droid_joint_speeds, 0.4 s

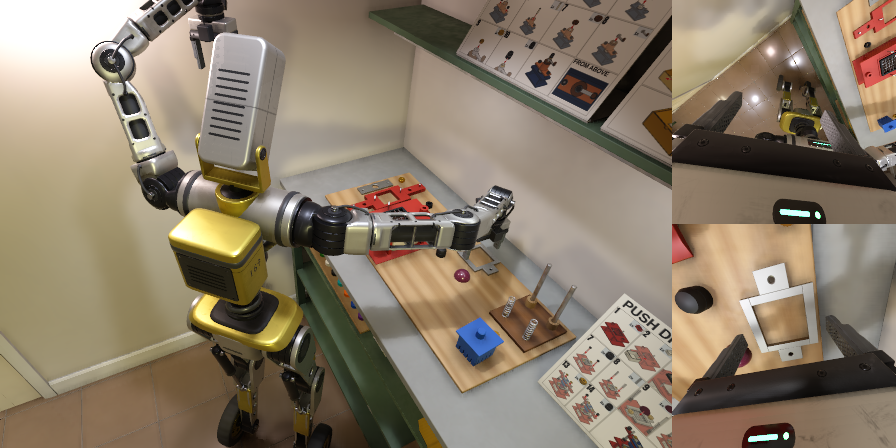R joints 77 65 -94 51 96 -75 -59, 457 -571 52, 0 0 -100, 69 -72 0, 110. L joints 168 25 -135 71 151 -115 31, 343 212 567, 0 0 -100, 0 -100 0, 110. Torso joints 476. Base. Camera -580 -468 987, 70 27 -66, 36 -93 0

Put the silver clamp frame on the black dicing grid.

[-0.07, -0.04, 0.01, -0.04, 0.02, 0.07, 0.00, 0.00, 0.00, 0.00, 0.00, 0.00, 0.00, 0.00, 0.00, 0.00, 0.000, 0.000, 0.000, 0.000]
